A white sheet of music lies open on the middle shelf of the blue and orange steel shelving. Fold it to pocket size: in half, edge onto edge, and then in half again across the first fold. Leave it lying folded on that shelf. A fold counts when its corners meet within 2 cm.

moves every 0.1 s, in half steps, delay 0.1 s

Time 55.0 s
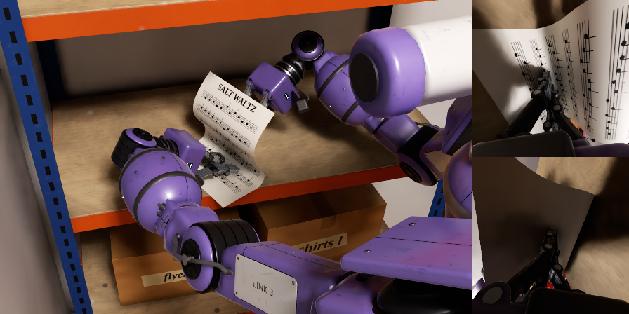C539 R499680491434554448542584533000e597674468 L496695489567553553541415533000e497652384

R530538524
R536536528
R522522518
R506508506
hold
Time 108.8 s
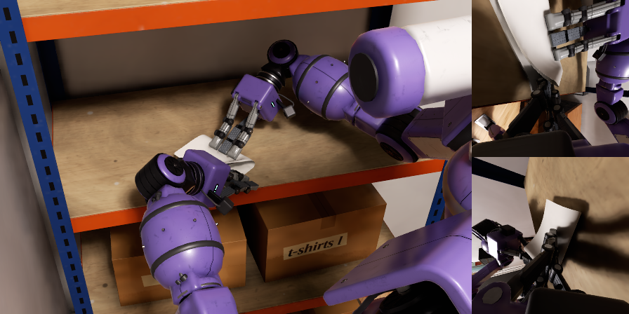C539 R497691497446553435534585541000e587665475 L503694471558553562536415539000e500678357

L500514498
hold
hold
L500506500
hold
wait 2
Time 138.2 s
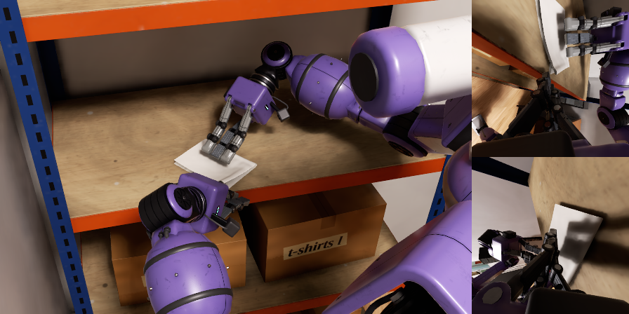C539 R494689491447553434533585541000e591663477 L500694461543554572527416547000e505687342

R500530502 L506500508
R500526502 L504500504502500500500
R500518502 L502498504
L504496508
R500504500 L506496512
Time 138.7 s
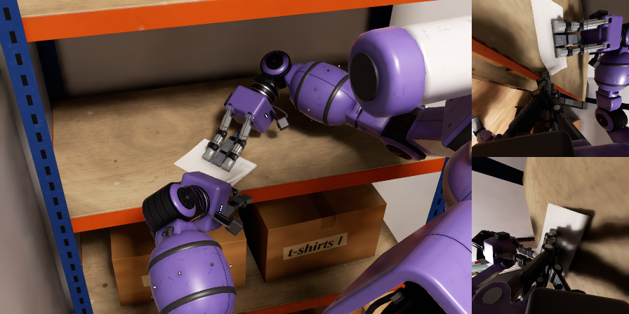C539 R494695491447553434533585541000e590664476 L502694463543553573527415545000e506687344

L506498514
L506500514
L506500514
L506500512
L504504508
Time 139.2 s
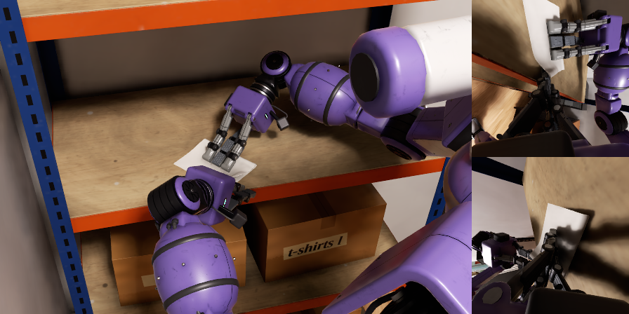C539 R494695491447553434533585541000e589664476 L504694467543553573527415546000e506686347

L500508504
L500510502
L500512502
hold
hold
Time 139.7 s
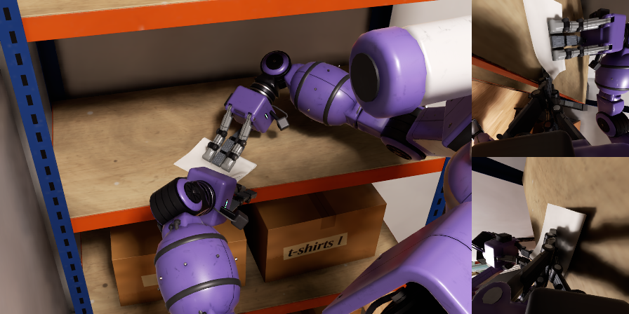C539 R494695491447553434533585541000e589664476 L504695467543553574527415545000e507686347

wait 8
L500508502
R502504502
R504504504
R506504508
R508504510
R508502512
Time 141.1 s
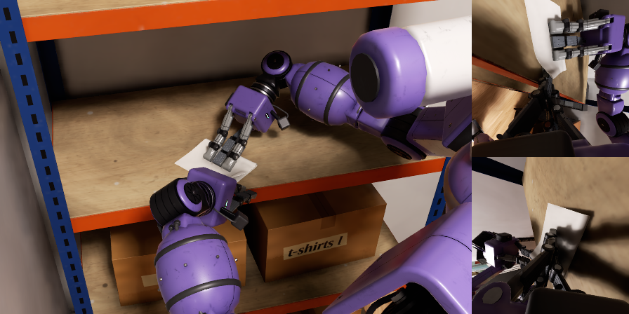C539 R495695492447553434533585541000e590664476 L504695467543552574527415545000e507687347

R510502512
R510504512
R506504510
hold
hold
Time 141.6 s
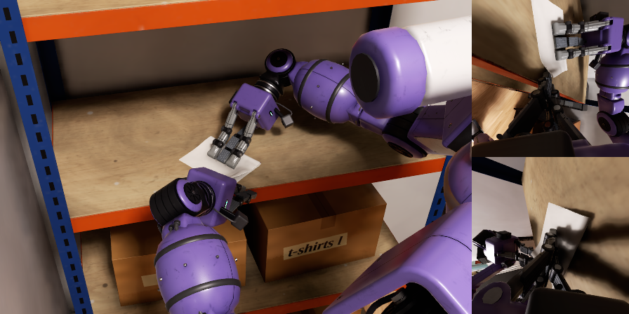C539 R497695494447553434533585541000e590663477 L504695467543552574527415545000e507687347

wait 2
L498498498
L496490494
L488488488
L484494482
L482498478
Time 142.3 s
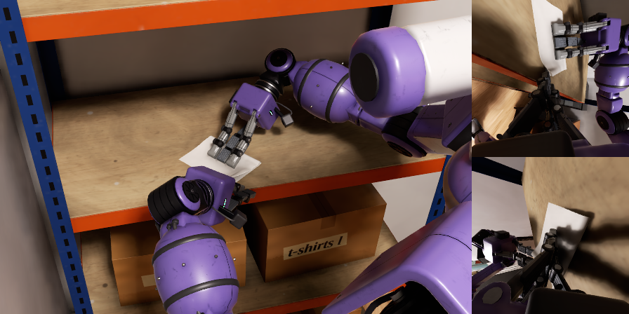C539 R497695495447553434533585541000e590663477 L502694465543553573527415546000e505686345

L484498478
L484482480498500500500
R498502500 L484466484496500502500
R488502500 L484460490496500502500
R474504500 L482466496496500502500
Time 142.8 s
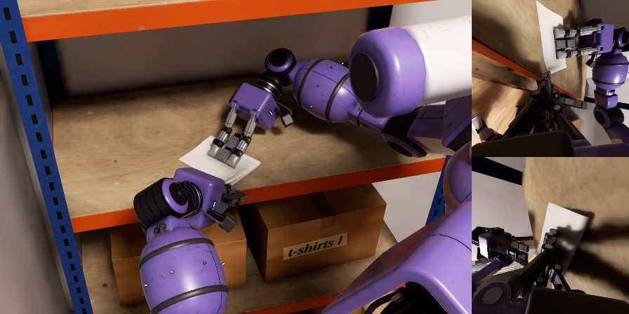C539 R496695495447553434533585541000e589663477 L497688460542555572528416547000e501685343

R464504500 L476480506
R458504500 L468494514498500500500
R456504500 L462500520498500500500
R456504498 L462500524498500502500
R462504498 L466502524
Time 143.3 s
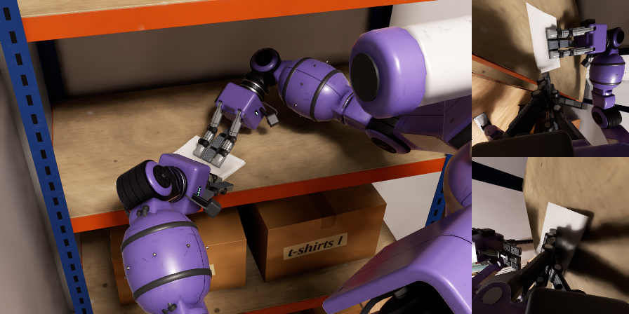C539 R486695495447552434533585541000e578660477 L489684463542557571528418549000e495679348

R468500500 L472502524
R482486500502504500500 L486502522
R498470500502510500500 L502504522
R532472502500520500500 L516506520
R560484503500530500500 L520506518
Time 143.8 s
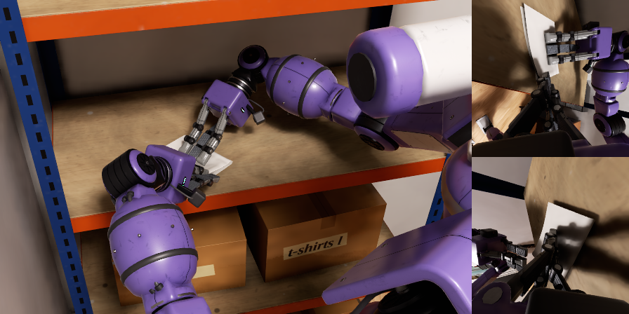C539 R481690495443553437535585540000e582661477 L485685469542557571529418549000e494676353

R578492505498536500500 L514506510
R580492507498536502500
R572502509500534502500
R556512509498528502500 L498500500
R532510506498514500500 L498500500
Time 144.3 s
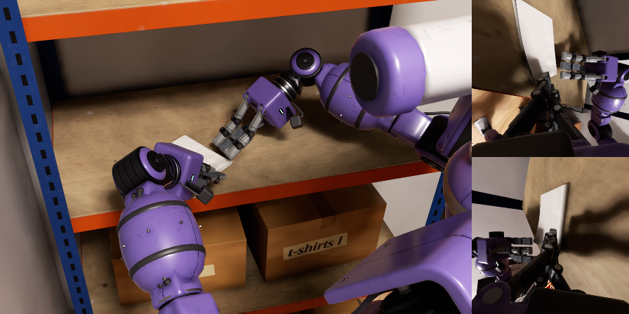C539 R501689497426554459546584527000e614671469 L488686471541557571529418549000e495676354

hold
R498502500500500500500
hold
R500500500
hold
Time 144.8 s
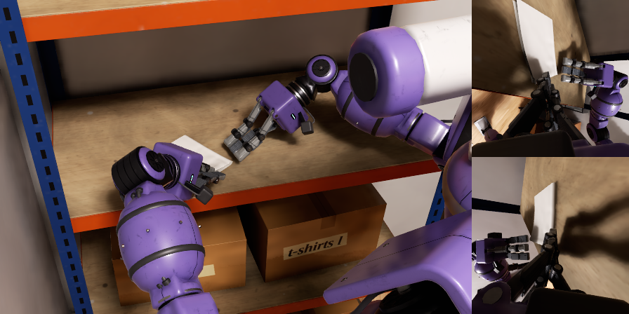C539 R504690497425553462547585524000e615671469 L488686471541557571529418549000e495676354

hold
hold
hold
hold
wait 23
R500510498 L502502500
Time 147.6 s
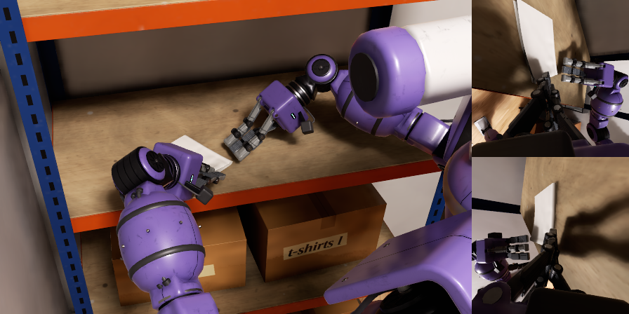C539 R504690497425553461547585524000e615671469 L488686471541557571529418549000e495676354

R498520498 L502506500
R496522498 L504508502
R494516496 L502508502
R488508492 L502510500
R484504490 L502512500
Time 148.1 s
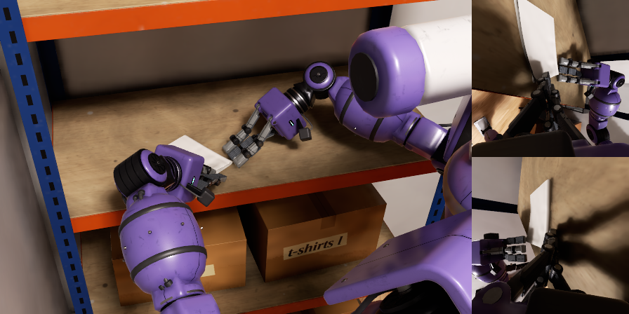C539 R502695496425553461547585524000e614673467 L488688471541557571529418549000e496677354

R486504492 L502522500
R494506496 L502532502
R498506498 L502530502
L500520500
L500514500
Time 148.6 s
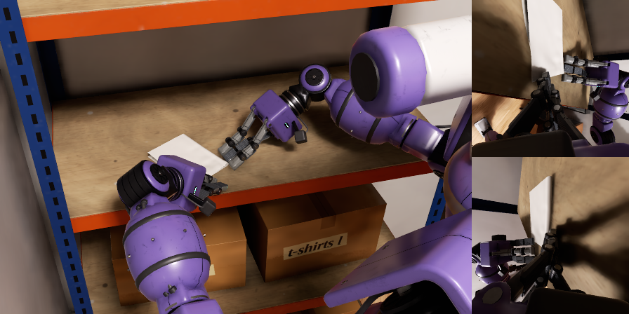C539 R500695495424553461547585524000e613673467 L489694471541557571529418549000e498678353

L500510500
L500508500
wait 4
L502508502
hold
L504510504
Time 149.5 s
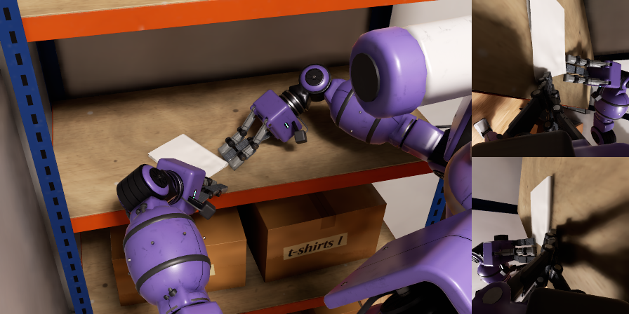C539 R500695495424553461547585524000e613673467 L489695471541556571529417549000e498679353

L506510506
L508510510
L510510512
L512510514
L514510516
hold
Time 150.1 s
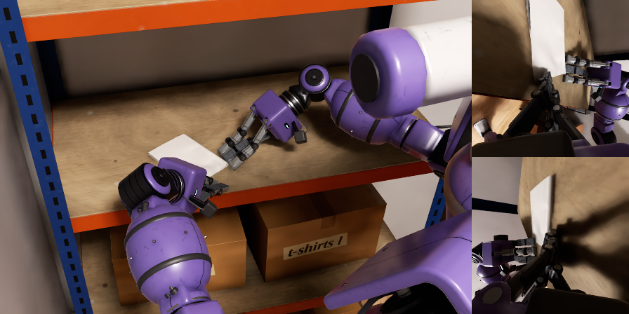C539 R500695495424553462547585524000e613673467 L489695472541557571529418549000e498678354

hold
L506510506
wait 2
L502500502
L498488498
L490470498
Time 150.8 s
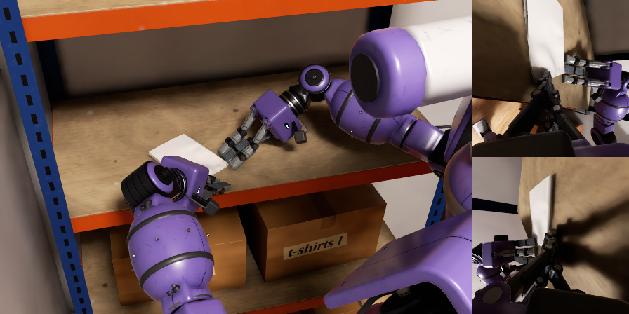C539 R500695495424553461547585524000e613674467 L490695473541557571529418549000e498678354

L484458498
L484466502
L484478508
L482484510
L484488510
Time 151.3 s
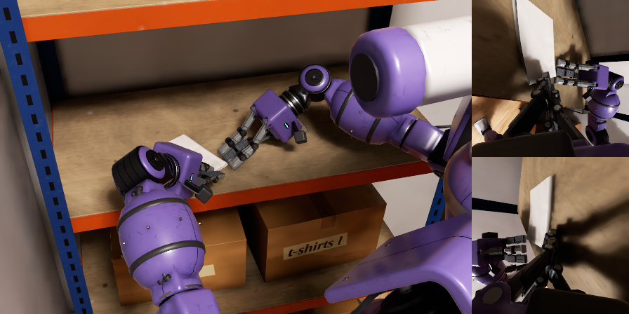C539 R500695495425553461547585524000e613674467 L486686474541557571529418549000e494674357

L490494506
hold
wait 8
L498502500
hold
hold
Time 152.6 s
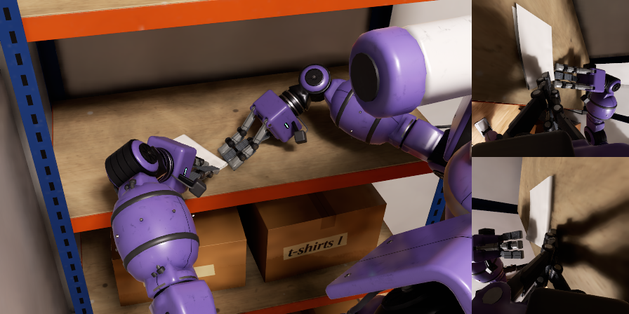C539 R500695495425553461547585524000e613673467 L484685475541557571529418549000e494673358

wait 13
L506516490
L510530480
L508538482
L504536492
L502530500
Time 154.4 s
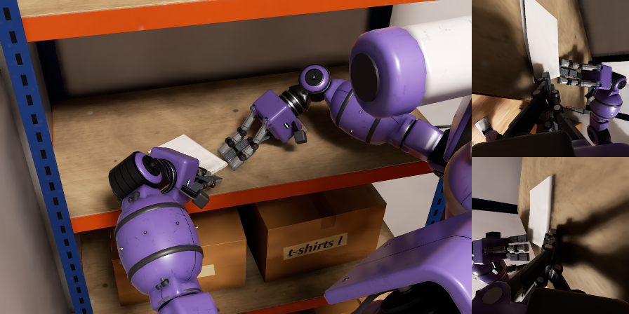C539 R500695495425553461547585524000e613674467 L486691471541557571529418549000e496677354

L500520502
L498514500
L500514500
hold
L502510502498500500500
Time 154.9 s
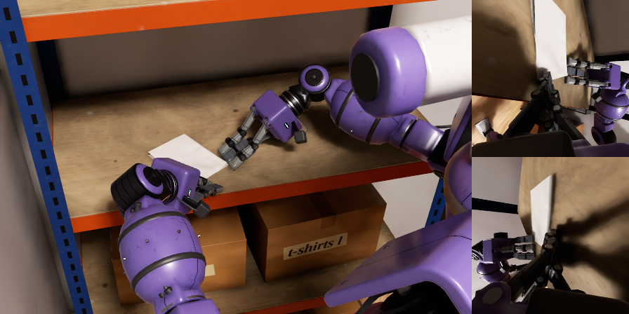C539 R500695495424553461547585524000e613673467 L486695471541557571529418549000e497677354

L504510504
L506510506
L508510510
L512512512
L514512512
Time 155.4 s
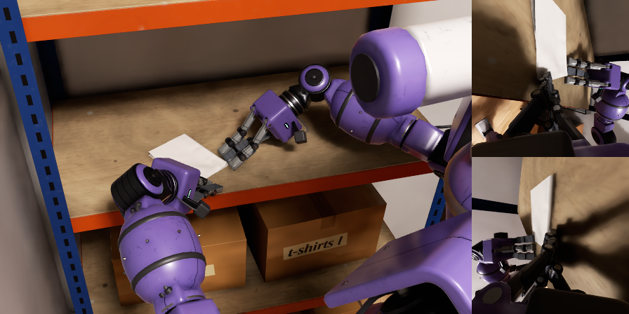C539 R500695495424553462547585524000e613673467 L486695472541557571529418549000e497677354

L514512514
L516512514
L516512514
L514512512
hold
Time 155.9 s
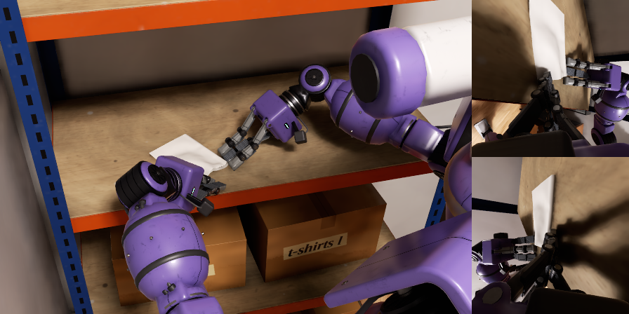C539 R500695495424553462547585524000e613674467 L488695473541557571529418549000e498677355

hold
hold
hold
hold
hold
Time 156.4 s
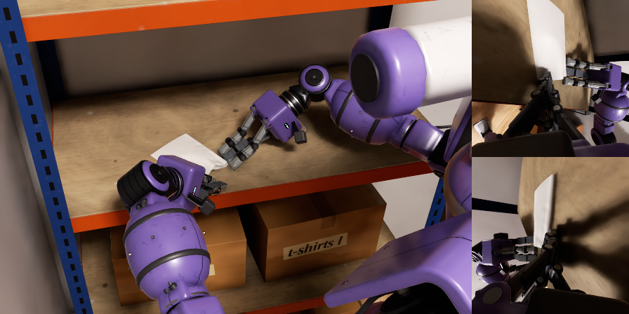C539 R500695495424553462547585524000e613674467 L488695473541557571529418549000e498677355

hold
L500510500
L492510494
L488510488
L484506484
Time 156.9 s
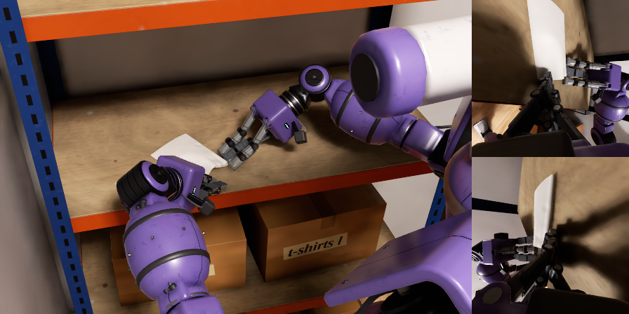C539 R500695495424553461547585524000e613674467 L488695473542557571529418549000e497678355

L486496486
L488484492
L492468502
L490460510
L486462516
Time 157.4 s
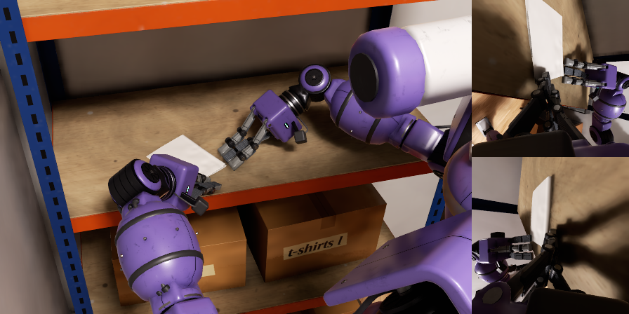C539 R500695495425553461547585524000e613674467 L485690471541557571529418549000e495675355

L482470520
L488482514
hold
L500502500
hold
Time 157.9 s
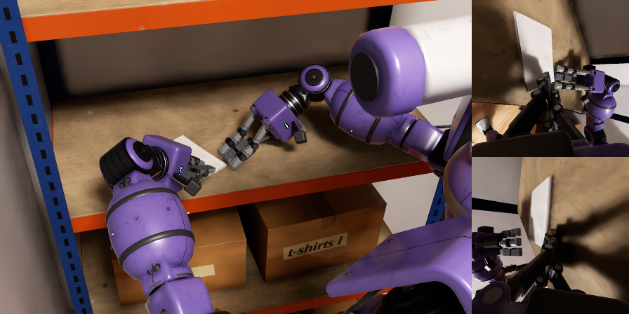C539 R500695495425553461547585524000e613674467 L482684474541557571529418549000e492672358

hold
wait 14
R502484500 L520478466500492500500
R506464500 L541456434500486500500
R508448496 L547452428500486500500
R508446494500500500540 L543460440500490500540
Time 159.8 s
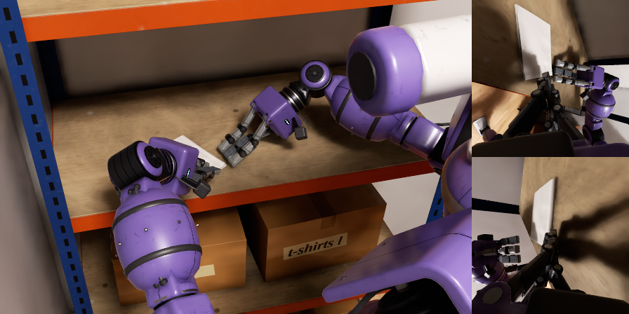C539 R501690495425553461547585524000e614672469 L488678465536557574526418551000e495679348

R506442492500500500540 L537468450500490498540
R504438484500500500540 L536470452500490498540
R506434474500500500540 L537468450500492500540
R508436468498500500540 L539468448500490500540
R510448456498500500540 L539470446500488498540e524520474
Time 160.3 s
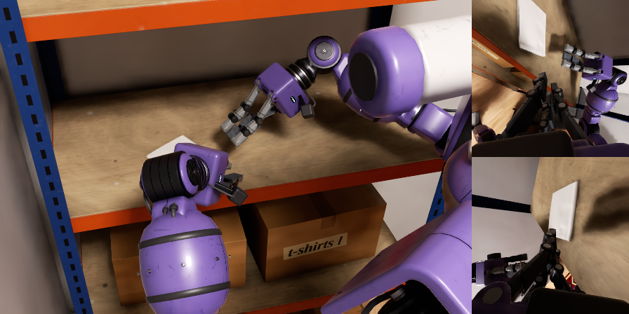C539 R503672490425553462548585524007e618667472 L498669451528557577520418553022e500685338

R509460442500498502540 L541472442498486498540e528522474
R511466432500498502540 L543472440498486500540
R511470430500500500540 L541476442500486500540
R508484456498500500540 L526486464500492498540
R502496486498498500540 L510496488500498498527
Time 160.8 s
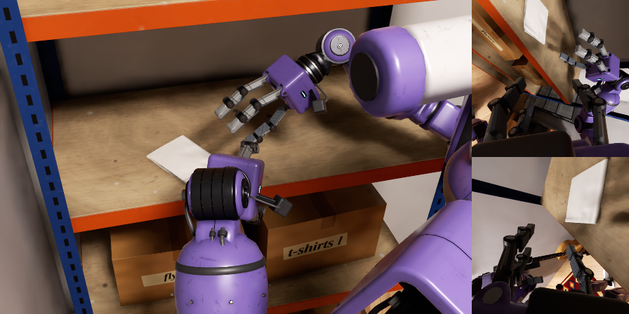C539 R506662473424553462547585524093e623667471 L509661435517557580513418556110e506690331

R498502502498498500525
hold
hold
hold
hold
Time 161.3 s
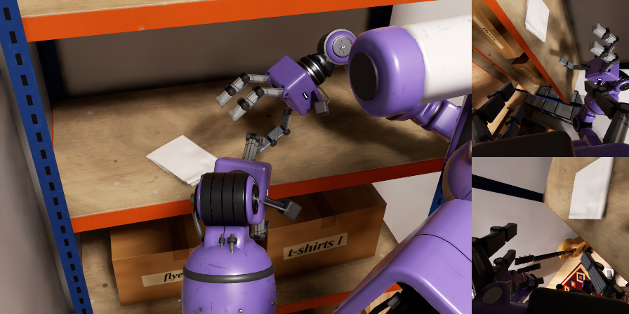C539 R506662473425553461547585524128e623667471 L510661434518557580512418556128e506690331

hold
hold
hold
hold
hold
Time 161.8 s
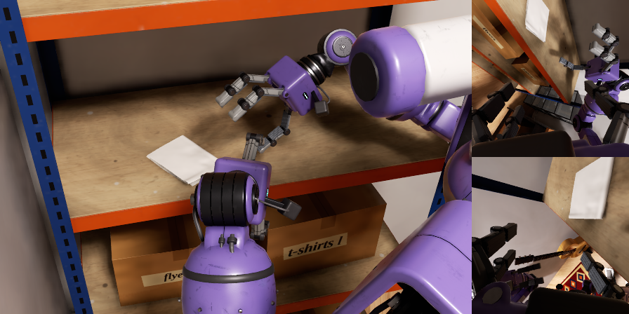C539 R506662473425553461547585524128e623667471 L510661434518557580512418556128e506690331

hold
hold
hold
hold
hold
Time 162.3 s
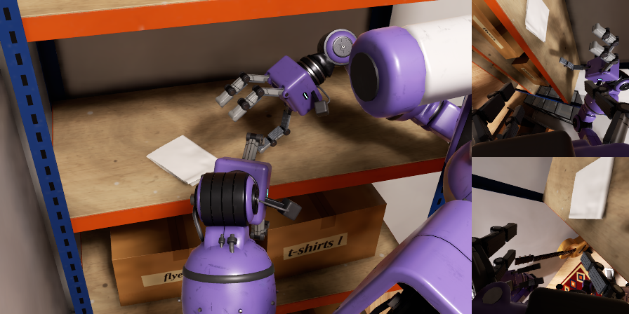C539 R506662473425553461547585524128e623667471 L510661434518557580512418556128e506690331

done
